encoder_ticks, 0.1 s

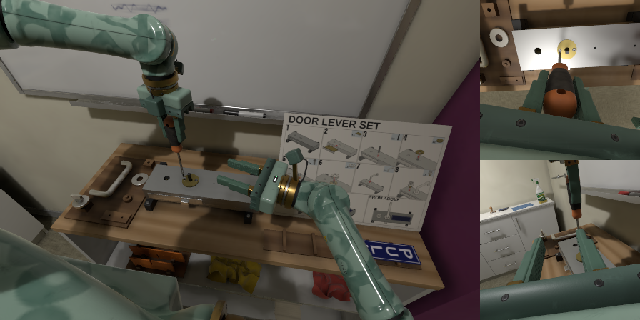R joints 15 43 -10 123 133 -57 -49, 436 -129 223, 25 97 -1, 97 -25 3, 44. L joints 130 9 -115 83 149 -91 74, 518 23 248, -1 0 -100, -28 -96 0, 32. Torso joints 254. Base. Camera 105 -202 584, 72 10 -69, 15 -99 1
2219,2540,1937,3443,3559,1398,1492,44,3528,2152,739,2992,3740,1013,2894,32,254,0,0,2048

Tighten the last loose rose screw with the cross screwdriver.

2220,2541,1937,3445,3559,1399,1494,44,3543,2149,722,2994,3753,1029,3209,0,253,0,0,2048
